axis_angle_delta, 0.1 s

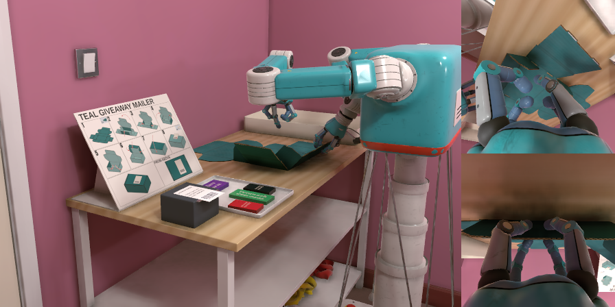R 336 -81 54, 55 1 -83, 59 71 39, 30, tips 0 -22 123, 22 0 123, 0 22 123, -22 0 123. L 411 137 171, 1 1 -100, 16 99 1, 6, tips 0 0 123, 20 0 91, 0 -19 91, -20 0 91. Base. Camera -304 1642 535, 50 -82 -27, -86 -52 0

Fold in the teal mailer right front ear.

right position: -1.4 0.1 1.9; rotation: -0.01 0.97 -0.25 8.2; gripper: 3.0; thumb: 0.0 -0.1 -0.1; index: 0.0 0.0 0.0; middle: 0.0 0.0 0.0; ring: 0.0 0.0 0.0
left position: 0.0 0.0 0.0; gripper: 0.6; thumb: 0.0 0.0 0.0; index: 0.0 0.0 0.1; middle: 0.0 0.0 0.0; ring: 0.0 0.0 0.1
base: 0.0 0.0 0.0
